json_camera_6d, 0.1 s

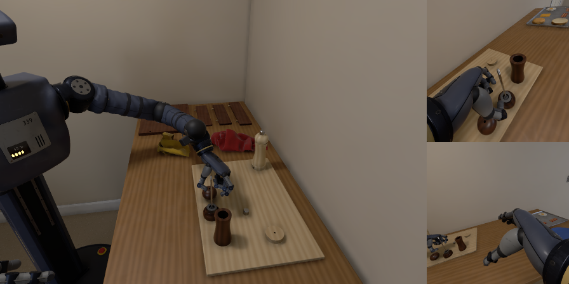R -277 195 387, 58 16 80, 81 -8 -58, 96, tips 15 -12 123, 21 106 124, 4 106 125, -13 107 122, -28 104 102. L 0 171 844, -15 98 15, -91 -20 35, 28, tips 16 -17 107, 16 -77 107, 7 -44 74, -10 -40 65, -21 -39 60. Base. Camera 1537, -1 -85 -52
{"right": {"position": [-0.277, 0.195, 0.387], "rotation": [0.032, -0.984, 0.175, 0.811, -0.076, -0.580], "gripper": 0.096, "thumb": [0.015, -0.012, 0.123], "index": [0.021, 0.106, 0.124], "middle": [0.004, 0.106, 0.125], "ring": [-0.013, 0.107, 0.122], "little": [-0.028, 0.104, 0.102]}, "left": {"position": [0.000, 0.171, 0.844], "rotation": [-0.374, 0.081, -0.924, -0.915, -0.197, 0.353], "gripper": 0.028, "thumb": [0.016, -0.017, 0.107], "index": [0.016, -0.077, 0.107], "middle": [0.007, -0.044, 0.074], "ring": [-0.010, -0.040, 0.065], "little": [-0.021, -0.039, 0.060]}, "base": [0.000, 0.000, 0.000]}

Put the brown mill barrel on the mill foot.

{"right": {"position": [-0.277, 0.195, 0.387], "rotation": [0.032, -0.984, 0.175, 0.811, -0.076, -0.580], "gripper": 0.096, "thumb": [0.015, -0.012, 0.123], "index": [0.021, 0.106, 0.124], "middle": [0.004, 0.106, 0.125], "ring": [-0.013, 0.107, 0.122], "little": [-0.028, 0.104, 0.102]}, "left": {"position": [0.002, 0.156, 0.840], "rotation": [-0.374, 0.081, -0.924, -0.914, -0.199, 0.353], "gripper": 0.029, "thumb": [0.016, -0.017, 0.107], "index": [0.016, -0.077, 0.108], "middle": [0.007, -0.043, 0.073], "ring": [-0.010, -0.040, 0.066], "little": [-0.021, -0.039, 0.059]}, "base": [0.000, 0.000, 0.000]}
